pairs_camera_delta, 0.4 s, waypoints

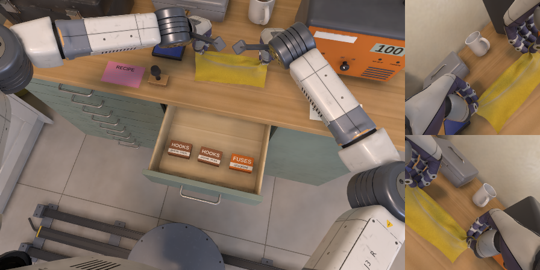R 174 -212 754, 4 33 94, 2 -94 33, 1, tips 16 43 122, 21 57 124, 4 60 124, -13 56 122, -28 58 109. L -2 -246 773, 4 33 94, -39 87 -29, 0, tips 16 -44 122, 21 -57 125, 4 -58 124, -12 -55 122, -28 -57 109. Base. Camera 890, -4 -34 -94

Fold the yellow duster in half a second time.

R: position x=+2 y=-6 z=-35 rotation rx=+0.1 ry=+0.5 rz=+1.2 grip=-1 thumb thumb_x=+0 thumb_y=+4 thumb_z=-1 index index_x=+0 index_y=-4 index_z=-1 middle middle_x=+0 middle_y=-1 middle_z=+0 ring ring_x=+0 ring_y=+0 ring_z=+0 little little_x=+0 little_y=+0 little_z=+0 | L: position x=+4 y=-8 z=-33 rotation rx=+0.0 ry=+0.4 rz=+1.2 thumb thumb_x=+0 thumb_y=-5 thumb_z=-2 index index_x=-1 index_y=+5 index_z=-2 middle middle_x=+0 middle_y=+1 middle_z=+0 ring ring_x=+0 ring_y=+1 ring_z=+0 little little_x=+0 little_y=+1 little_z=+0 | base forward=+0 left=+0 turn_left=+0.0
